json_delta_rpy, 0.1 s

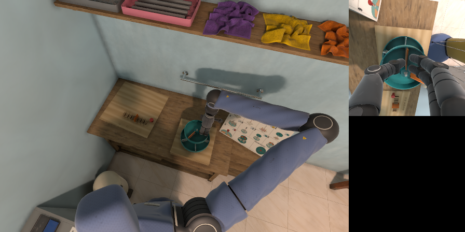R 579 -403 265, -8 5 -100, -91 40 9, 7, tips 0 -15 176, 15 15 178, -15 15 178. Base. Camera 108 -148 1371, 48 -5 -88, -12 -99 0

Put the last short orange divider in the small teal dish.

{"arm": {"position": {"x": 8.6, "y": 16.1, "z": 6.9}, "rotation": {"roll": 0.3, "pitch": -0.1, "yaw": 2.3}, "grip": 0.01, "thumb": {"thumb_x": 0.0, "thumb_y": 4.5, "thumb_z": -1.3}, "index": {"index_x": 0.0, "index_y": -4.0, "index_z": -0.2}, "middle": {"middle_x": 0.0, "middle_y": -4.0, "middle_z": -0.2}}}
